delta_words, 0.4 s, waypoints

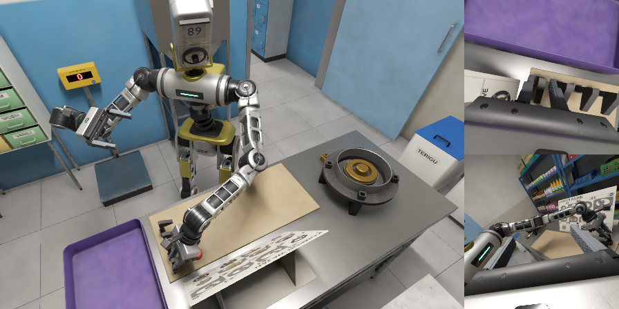R -366 544 647, 97 10 -20, -22 28 -93, 110. L -196 856 353, -45 86 -23, -45 0 89, 30. Base. Camera 946, 0 71 70, 100 1 0

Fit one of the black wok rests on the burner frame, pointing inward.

R right 0 L down 8 tipaway 1 B500500500
